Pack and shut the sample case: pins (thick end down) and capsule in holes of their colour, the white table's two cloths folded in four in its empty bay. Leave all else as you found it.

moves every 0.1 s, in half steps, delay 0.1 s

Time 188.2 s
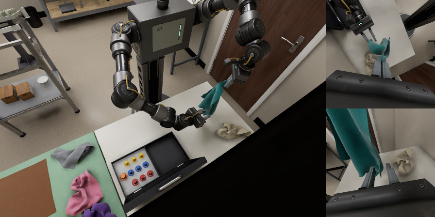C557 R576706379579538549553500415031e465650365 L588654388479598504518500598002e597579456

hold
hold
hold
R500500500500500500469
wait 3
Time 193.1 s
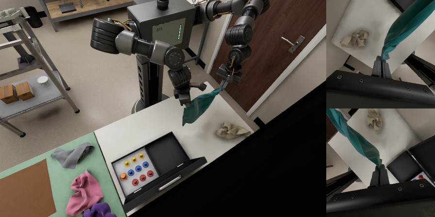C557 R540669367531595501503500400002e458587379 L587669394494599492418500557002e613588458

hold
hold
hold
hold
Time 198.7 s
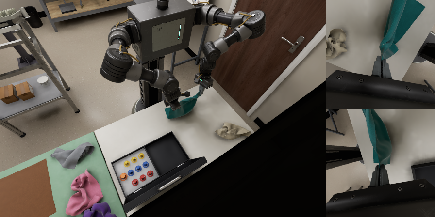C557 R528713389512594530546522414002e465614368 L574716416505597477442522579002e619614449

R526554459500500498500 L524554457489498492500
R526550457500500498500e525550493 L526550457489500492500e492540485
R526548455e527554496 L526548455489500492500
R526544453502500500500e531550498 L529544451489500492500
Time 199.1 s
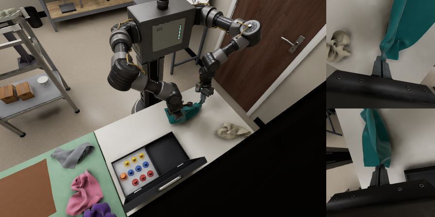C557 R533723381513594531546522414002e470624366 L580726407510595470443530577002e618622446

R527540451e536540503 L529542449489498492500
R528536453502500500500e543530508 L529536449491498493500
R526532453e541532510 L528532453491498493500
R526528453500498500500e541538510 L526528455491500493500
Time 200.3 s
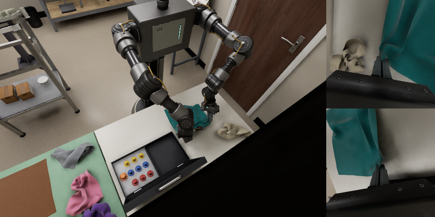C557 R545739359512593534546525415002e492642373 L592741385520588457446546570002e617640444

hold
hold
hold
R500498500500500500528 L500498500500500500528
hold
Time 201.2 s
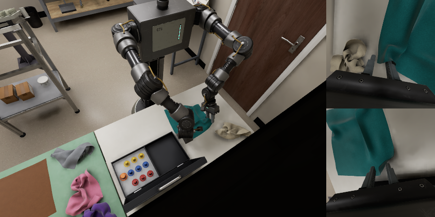C557 R546739359512593534546525415030e492642373 L592741385520588457446546570030e617640444

hold
hold
hold
R498492500 L502492502
R496482499498500502503 L501482504504500503503
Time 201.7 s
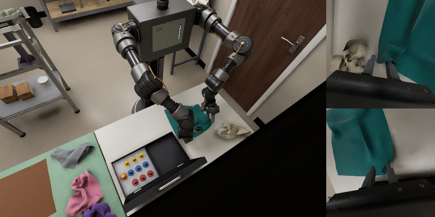C557 R546738359512593534546525415030e492642373 L592741385520588457446546570030e617640444

R494466497 L505464507505500505500
R494452499496500501505 L507452509509502505505
R490440501494502501500 L508440515511502508500
R487434506492502501503 L501434520515502510503e516442516
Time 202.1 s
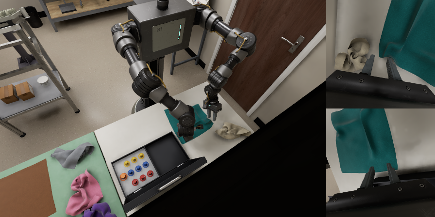C557 R544730358511594531546523414035e489634371 L593732387516591462445540573035e620633446

R479436519490502501500 L492434531515500510500e512440516
R475440533490502503503 L481436540515502510503
R470448546490502503500 L471444549515502510500
R469452554490502503504 L467448554515502510504
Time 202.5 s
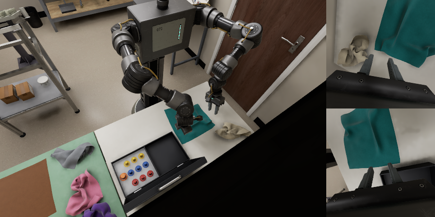C557 R540718364511597524544517412041e479623369 L590720395509595471443529577041e623622450

R467456562490500503500 L462452557517502510500
R467456566490500503503 L458452557515502510503
R465454568488502502500 L458452561515502510500e500458514
R462454570488502502504 L457452563517502510504
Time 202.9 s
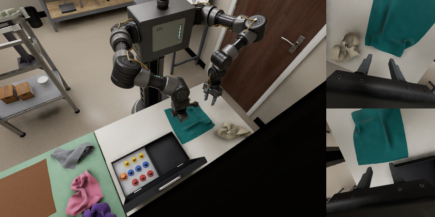C557 R533709377510598515543510410048e469615368 L582710406502598481443517580048e624614453

R462454570488500502500 L455450563517502510500
R465456568490500503500 L458452559515500510500
R468462558490502503500 L465458550513500510500
R476470547492502503503 L472466541511502508503
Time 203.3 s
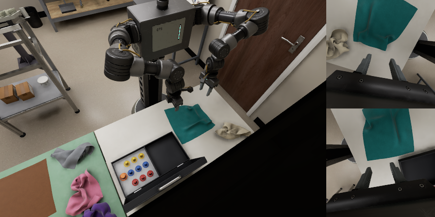C557 R525699391509599506542501409055e465607370 L574700419495600492442504582055e624608456

R484478532 L480478530509502505500
R489484521498498502500 L485486518
L493494509504500503500
R497498504500500500500
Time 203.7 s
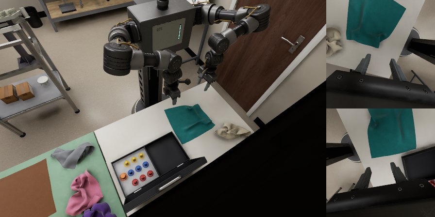C557 R523697395508600504542500409055e465604371 L571697422493600495443500582055e624605456

hold
hold
hold
R500508502e506498501 L500508498
R499518504500500502496 L503518496500500498496
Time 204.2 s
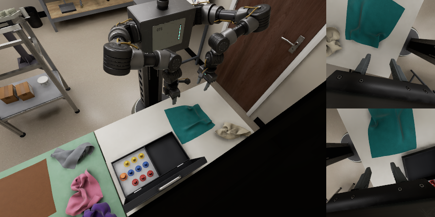C557 R523697395508600504542500409055e465604371 L571697422493600495443500582055e624606456

R499534508500502502500 L505532495
R497548510498502502492 L509546491502498498492
R496564514497504504500 L512564487503498496500e493538479
R494576515497504506495 L514578486503498496495
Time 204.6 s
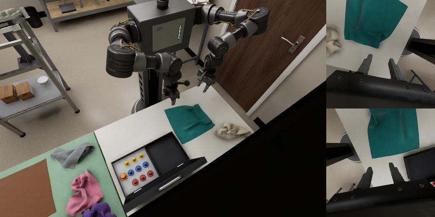C557 R523704396507600503541500409047e470609370 L572704421494600496442500582047e623612453

R496584518497504506500 L516586486503498494500
R493590519497506506496 L518590484503496494496
R493594519497506506500e545570498 L516592484503498494500
R493594519e540568501 L514592484503498496500
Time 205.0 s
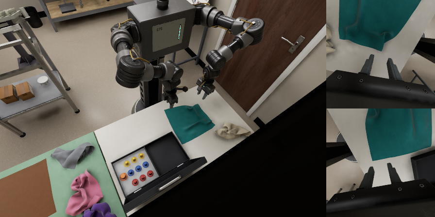C557 R522722400502600501538500407038e479623369 L576722418498600499441500581038e621625448

R496588516499502504500e534568503 L512588487503498496500
R496582512500502502500 L509582491
R497568506 L505568495
R497558504500502500497 L503558496498500500497
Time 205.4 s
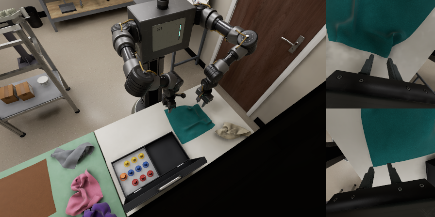C557 R521741403500600500536500407038e484636369 L578741415500600500440499580038e619637445

R499540504500500500497 L500540498
R500526502 L500526500
L500512500
R498504500 L500506502
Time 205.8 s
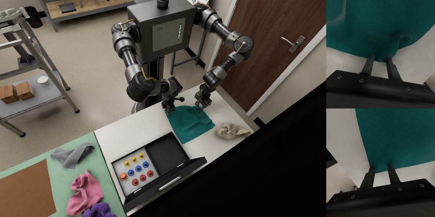C557 R521746403500600500536500407035e484641369 L578746415500600500440500580035e618642445

hold
hold
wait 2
R500502500500500500496 L500506502500500498496
Le493494495
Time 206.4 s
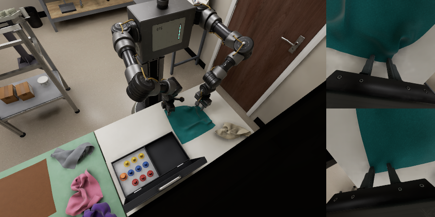C557 R521746403500600500536500407035e484642369 L578746415500600499440500580035e618642445

R500502500500500500496
L502506500
R500502498500500502494 L502506500500500500494
hold
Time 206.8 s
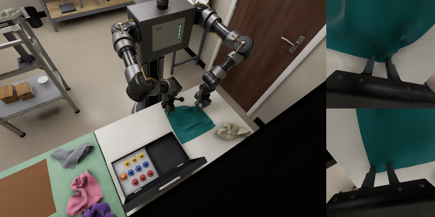C557 R521746403500600500536500407025e484642369 L578746415500600500440500580026e618641444

hold
hold
R500504500500500500495 L502506500500500500495
hold
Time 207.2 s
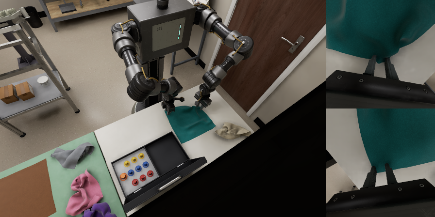C557 R521747403500600500536500407021e485642369 L578746415500600499440500580021e618641444

hold
hold
R500502500502500500495 L502506500502500498495
hold
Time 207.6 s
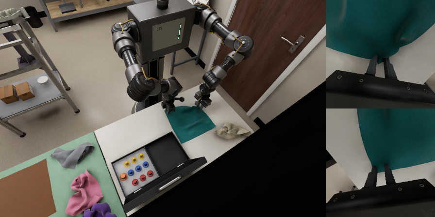C557 R521746403500600500536500407016e484642369 L578746415500600500440500580016e618641444

hold
L502506500500498500500
R500504498500500500492 L502506500500498500492
L502506500500500500500
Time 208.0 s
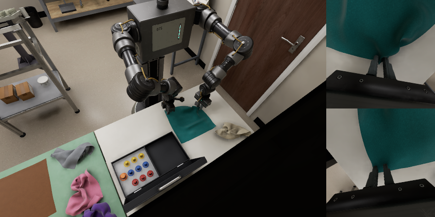C557 R521746403500600500536500407006e484642369 L578746415500600500440500580007e618641444

R500502498500500500497 L500506500500500500497
hold
hold
hold
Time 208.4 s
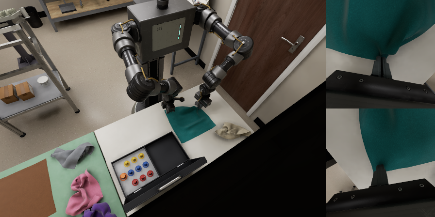C557 R521746403500600500536500407000e484642369 L578746415500600499440500580003e618641444

hold
L500506502500500500490
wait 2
L502506500502500500500
hold
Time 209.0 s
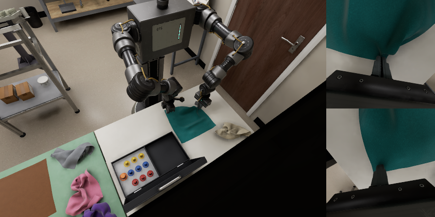C557 R521746403500600500536500407000e484642369 L578746415500600499440501580003e618641444

hold
hold
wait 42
R500492498
R501482496500500500530
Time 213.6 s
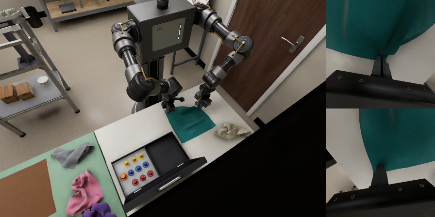C557 R521746403500600500536500407000e484641369 L578746415500600500440500580003e618641444

R502482484
R505488474500498500540
R505496478500496500540
R501498490500498500540
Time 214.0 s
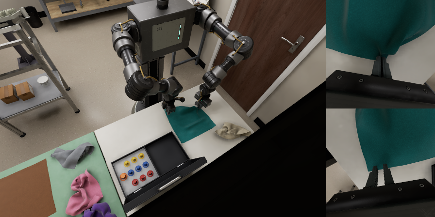C557 R521743400500600500538500407038e482639368 L578746415500600500440500580003e618641444

R500500498500500500527
hold
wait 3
R500502500
R500510500
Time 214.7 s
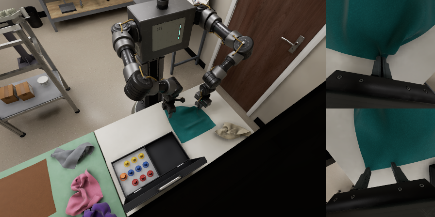C557 R521743399500600500537500407058e482639368 L578746415500600500440500580003e618641444

R500516500
R500518498
R500516498
hold
